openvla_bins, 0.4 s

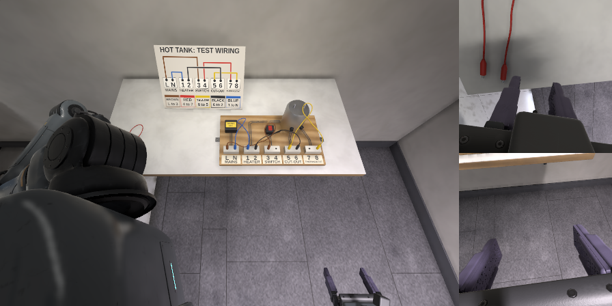R 348 367 608, 9 -38 92, 99 -7 -12, 94. L -443 0 843, -6 39 92, 94 33 -8, 40. Base. Head 71 63. Camera 1699, 0 -45 -89

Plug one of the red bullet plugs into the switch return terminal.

128 128 128 128 128 128 255 82 150 154 64 119 130 108 128 128 128 128 128
